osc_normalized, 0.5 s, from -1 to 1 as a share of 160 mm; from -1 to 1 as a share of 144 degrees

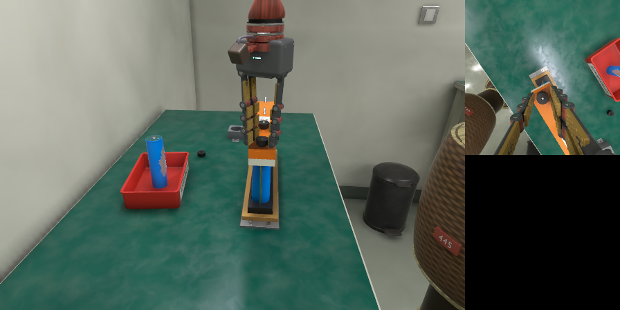R 546 -162 202, -1 -1 -100, 70 -72 0, 34. Base. Camera 725 379 444, -19 -87 -45, -98 22 -1

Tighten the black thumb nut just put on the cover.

[0.000, -0.004, 0.000, 0.002, 0.002, 0.416, 0.49, 0.000, 0.000, 0.000]
